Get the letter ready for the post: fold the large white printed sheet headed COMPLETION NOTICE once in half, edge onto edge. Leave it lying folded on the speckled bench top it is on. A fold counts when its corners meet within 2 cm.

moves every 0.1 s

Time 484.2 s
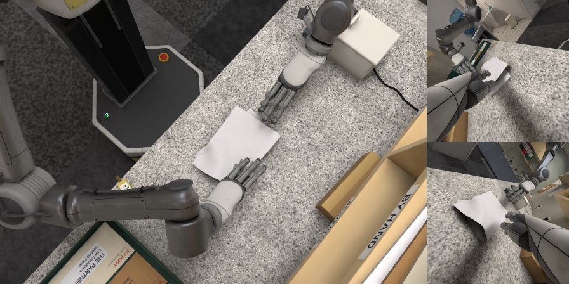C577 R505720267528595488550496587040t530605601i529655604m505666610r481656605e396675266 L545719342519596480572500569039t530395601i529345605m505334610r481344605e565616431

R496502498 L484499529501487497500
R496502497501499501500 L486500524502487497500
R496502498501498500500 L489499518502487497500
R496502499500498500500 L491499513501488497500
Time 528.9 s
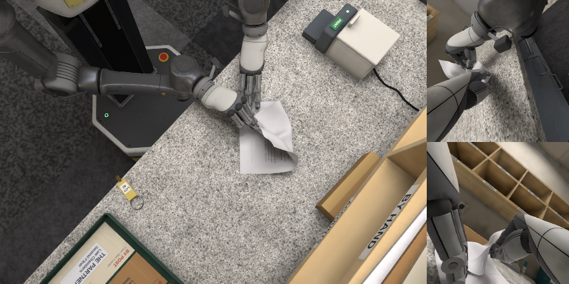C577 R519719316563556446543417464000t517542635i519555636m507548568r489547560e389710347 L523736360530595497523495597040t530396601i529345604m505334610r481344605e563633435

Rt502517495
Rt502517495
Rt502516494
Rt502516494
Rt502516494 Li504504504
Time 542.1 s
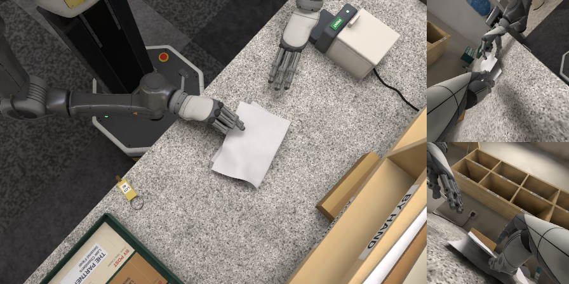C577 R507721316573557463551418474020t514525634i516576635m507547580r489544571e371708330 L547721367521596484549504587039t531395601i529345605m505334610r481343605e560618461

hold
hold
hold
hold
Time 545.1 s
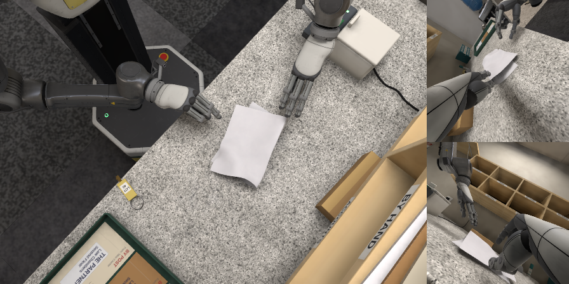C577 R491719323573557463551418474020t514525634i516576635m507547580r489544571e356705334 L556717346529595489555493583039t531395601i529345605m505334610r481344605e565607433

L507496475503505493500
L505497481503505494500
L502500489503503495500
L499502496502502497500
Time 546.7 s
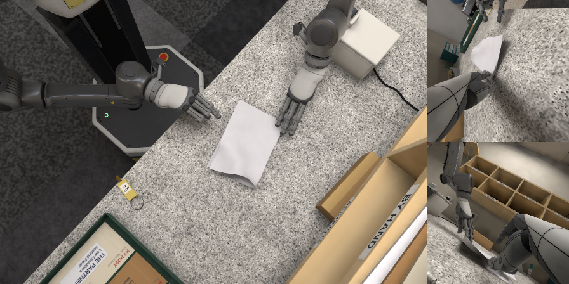C577 R491719323573557463551418474020t514525634i516576635m507547580r489544571e356705334 L557731339537593492560483579039t531395601i529345605m505334610r481343605e565615418

L499502500
hold
hold
hold
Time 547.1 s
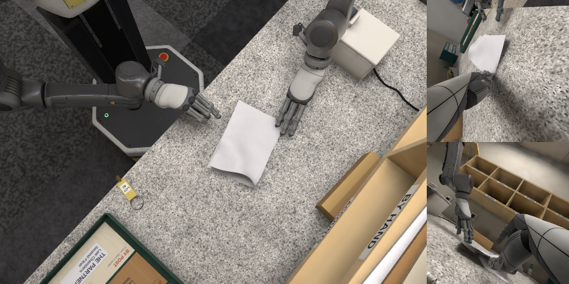C577 R491719323573557463551418474020t514525634i516576635m507547580r489544571e356705334 L557732339537593492560483579039t531395601i529345605m505334610r481343605e565616418

hold
hold
hold
hold
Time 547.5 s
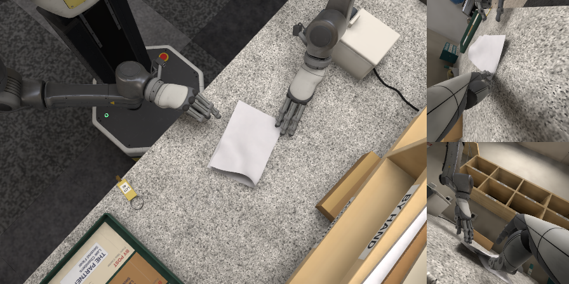C577 R491719323573557463551418474020t514525634i516576635m507547580r489544571e356705334 L557732339537593492560484579039t531395601i529345605m505334610r481343605e565616418

hold
hold
hold
R498497500
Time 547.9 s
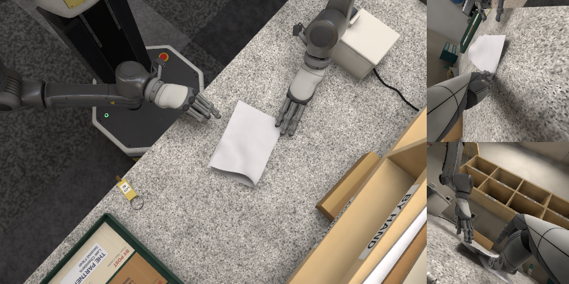C577 R491719323573557463551418474020t514525634i516576635m507547580r489544571e356705334 L557732339537593492560484579039t531395601i529345605m505334610r481343605e565616418

R496485498501500502500
R493472496502500505500
R490464496503500505500
R490465496502500504500
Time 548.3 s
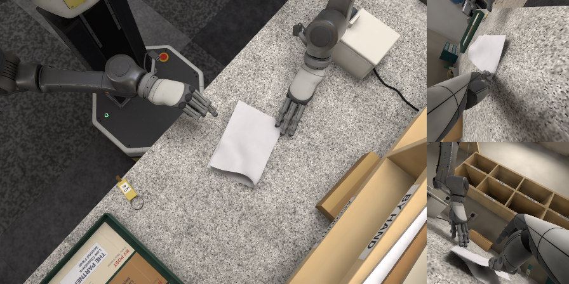C577 R488708322570563466556422471020t514525634i516576635m507547580r489544571e353704347 L557732339537593492560484579039t531395601i529345605m505334610r481343605e565616418

R494478497
hold
R499499499500501500500 L499500499
hold
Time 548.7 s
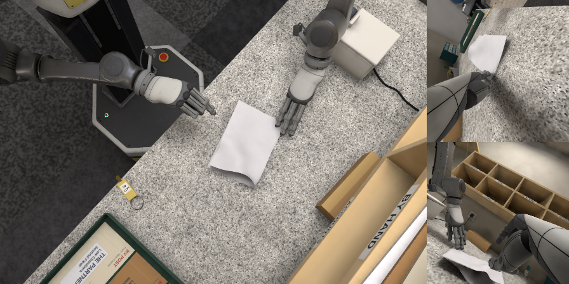C577 R487705321569564466557423471020t514525634i516576635m507547580r489544571e353703353 L557732339537593492560484579039t531395601i529345605m505334610r481343605e565616418

R498499500500500500500
hold
hold
hold
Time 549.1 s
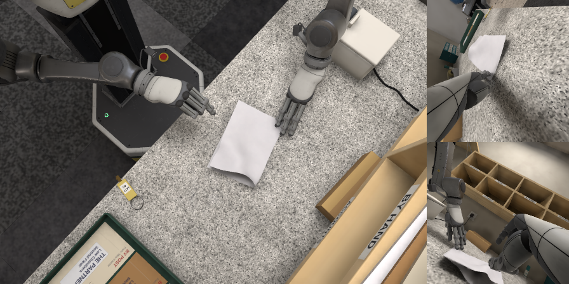C577 R487704321569564466557423471020t514525634i516576635m507547580r489544571e353703353 L557732339537593491560484579039t531395601i529345605m505334610r481343605e565616418

Rt501505500i500505501m500500502
Rt504523498i499529499m499502521r500499511
Rt509550489i502555488m497539552r498515543
Rt514567471i509564473m496597540r494565556
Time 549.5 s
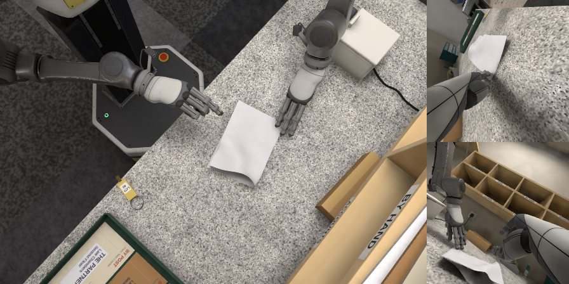C577 R487705321569564466557423471017t521562630i517621629m504568626r488549605e353703353 L557732339537593491560484579039t531395601i529345605m505334610r481343605e565616418

Rt512554469m499612500r493602526
Rt507529478i509519485r494592487
Rt502509492i505507493
Rt501504496i503505494r499515487
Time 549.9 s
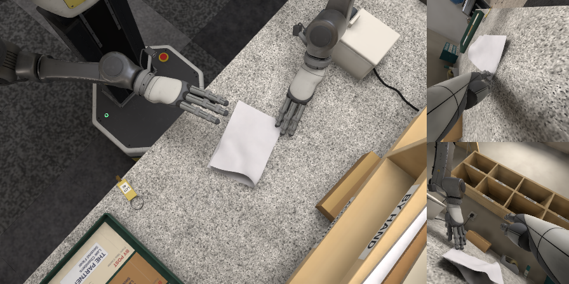C577 R487705321569564466557423471040t530603603i528652608m504665611r481654608e353703353 L557732339537593491560484579039t531395601i529345605m505334610r481343605e565616418

Rr500504495
R499500495497497503500
R498501488492493506500r500502497
R497502483489491508500r500503497 L499498500
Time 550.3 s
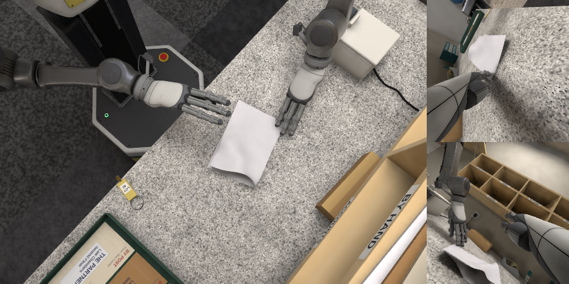C577 R487705318567565465563425481039t530605601i529655604m504665611r481655608e352704348 L557732339537593491560484579039t531395601i529345605m505334610r481343605e565616418

R496502481488490509500 L499497499
R496503481487490510500 L498497499
R496503482487490510500r500501498 L498496500
R497502483488491509500 L499496501
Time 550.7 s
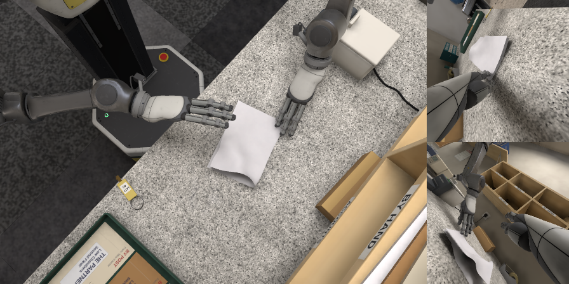C577 R486707310563568463574433504039t530605601i529655604m504665611r481657605e350700321 L557731339537593492560483579039t531395601i529345605m505334610r481343605e565616417

R497502483488491509500r500499500 L499495501
R497502483488490509500r500499501 L499495501
R497502483488490510500 L500495500
R497503482488490510500 L500496500
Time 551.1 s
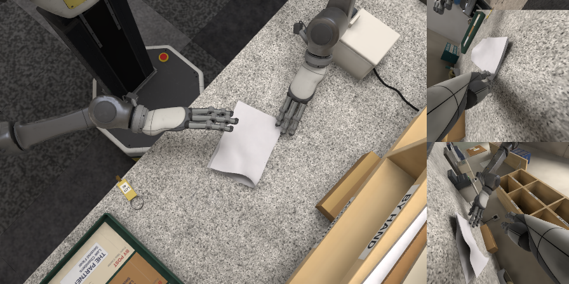C577 R485708303560569459580445523039t530605601i529655604m504665611r481656605e351691297 L557730339537593491560484579039t531395601i529345605m505334610r481343605e565614418

R497502483488490509500 L499495501
R497502483489490509500 L499494501
R497502483489490509500 L500493501
R497503483488490510500 L500493500
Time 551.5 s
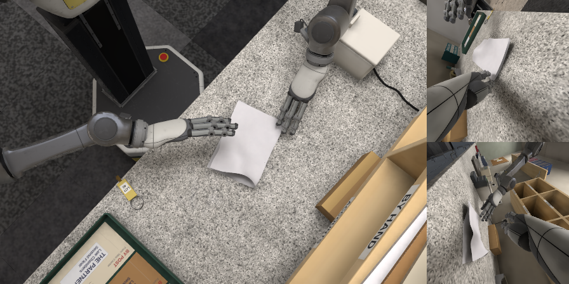C577 R484709295557569455581464546039t530605601i529655604m504665611r481656605e354678277 L557727339537593492559483579039t531395601i529345605m505334610r481343605e565612418

R497502483488490510500 L500493500
R497502483488490509500 L500492500
R497502483488490509500 L500491500
R497503483489490510500 L500489500
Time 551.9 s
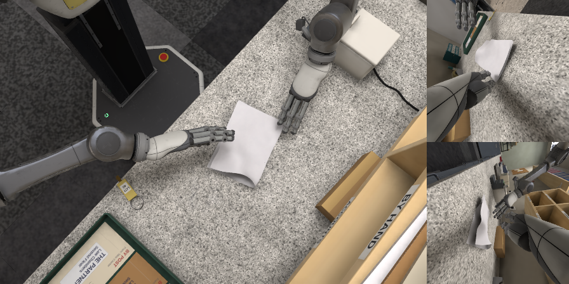C577 R483711287554568451576485563039t530605601i529655604m504665611r481656605e359663263 L557724338537593492560483579039t531395601i529345605m505334610r481343605e565609418

R497503483489490510500 L500489501
R497503483488491510500 L499488501
R497502483488491510500 L499486501
R497502483489490510500 L500483501
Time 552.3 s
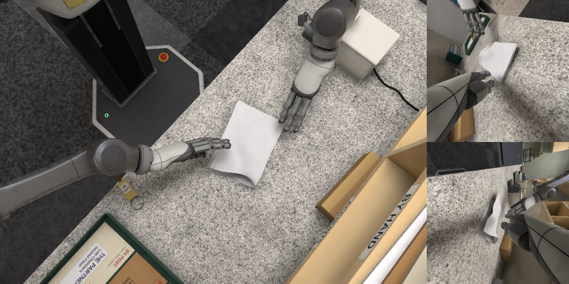C577 R482712279552566446567507574039t530605601i529655604m504665611r481656605e365648254 L557719338537593491560483579039t531395601i529345605m505334610r481343605e565604418

R497502484489490509500 L500481501
R498501488492493506500 L499485501
R499500496497497503500
hold
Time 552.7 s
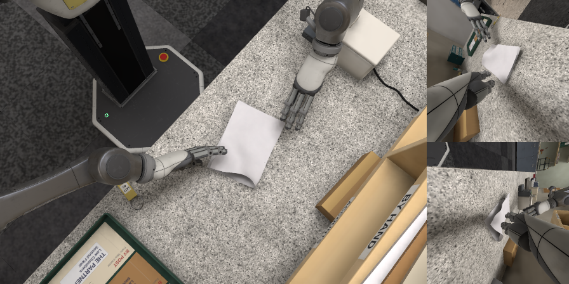C577 R482713275552565445560519578039t530605601i529655604m504665611r481656605e370639249 L557714338537593492560483579039t531395601i529345605m505334610r481343605e564599418

hold
hold
R499499501
hold
R500498502
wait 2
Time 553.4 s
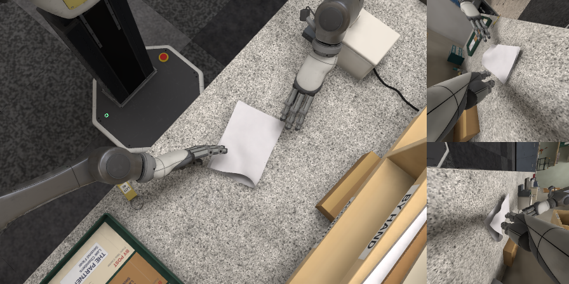C577 R482713275552565445560519578039t530605601i529655604m504665611r481656605e370639249 L557714338537593492560483579039t531395601i529345605m505334610r481343605e564599418

hold
R511498491503497506500 L499510501
R523497482507495512500 L498520502
R530496478509494515500e561443482 L499525502
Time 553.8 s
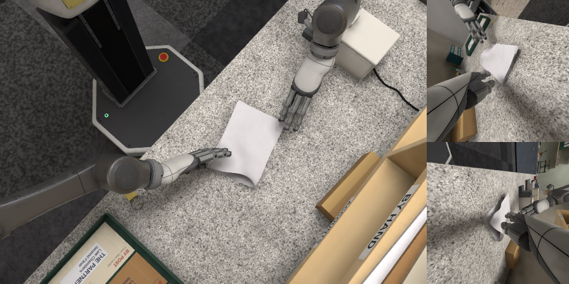C577 R486713272548572450555520581039t530605601i529655604m504665611r481656605e379631246 L557718338537593492560483579039t531395601i529345605m505334610r481343605e565603418

R530496480510494515500e569437488 L500522502
R528495482510494515500 L499517502
R526496483510494515500 L498513502
R526496483509495514500 L499511502
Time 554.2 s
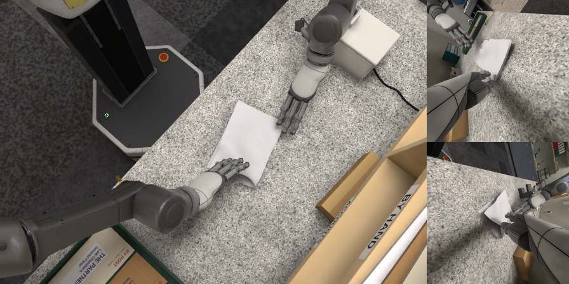C577 R498713265536587465543518589039t530605601i529655604m504665610r481656605e408604244 L557727338537593492560483579039t531395601i529345605m505334610r481343605e565611418

R527495482507496512500 L500510502
R527498483504498508500 L499509501
R526503487e547500521 L499508500
R523510490e530517512 L498505500
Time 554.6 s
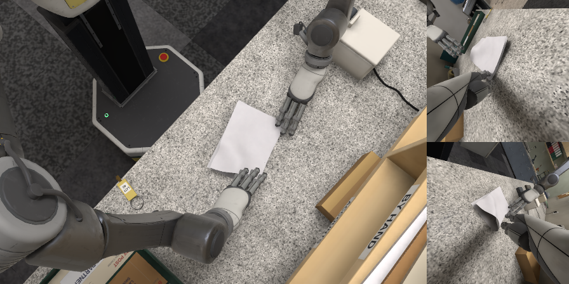C577 R509713258527592473537516591039t530605601i529655604m504665610r481656605e437591255 L557731339537593492560484579039t531395601i529345605m505334610r481343605e565615418

R520513492e522522508 L498502500
R512516496e513525503
R503517500e501526497
R497517501e496525495
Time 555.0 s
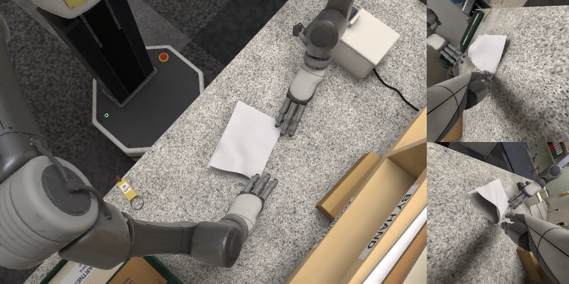C577 R515720255526593473537516591039t530605601i529655604m504665610r481656605e441600256 L557732339537593492560484579039t531395601i529345605m505334610r481343605e565616418

R496515502e495524495
R496514502
R496513501
R498511501
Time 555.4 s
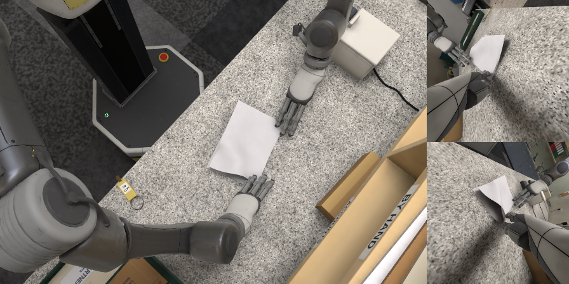C577 R514726256526592473537516591039t530605601i529655604m504665610r481656605e439607254 L557732339537593492560483579039t531395601i529345605m505334610r481343605e565616418

R498510501
R498509502
R498508501
R498507501
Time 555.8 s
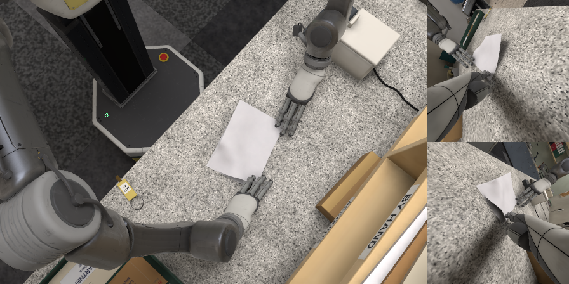C577 R514730256526592472537516591039t530605601i529655604m504665610r481656605e439611254 L557732339537593491560484579039t531395601i529345605m505334610r481343605e565616418

R498506501
R498503501
hold
R499499501
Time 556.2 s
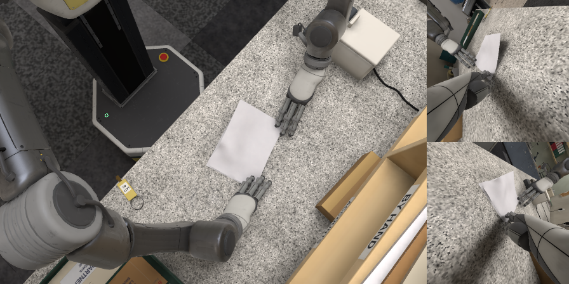C577 R514732256527592473537516591039t530605601i529655604m504665610r481656605e439613254 L557732339537593491560484579039t531395601i529345605m505334610r481343605e565616418

hold
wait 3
R499498501
R499497501
R499497500
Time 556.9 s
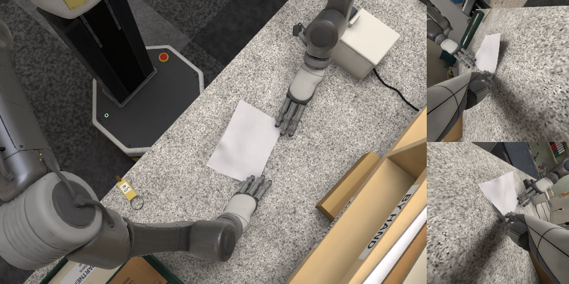C577 R514732256527592473537516591039t530605601i529655604m504665610r481656605e439612254 L557732339537593492560484579039t531395601i529345605m505334610r481343605e565616418

R499496500
R499495501
R499495501
R498495501
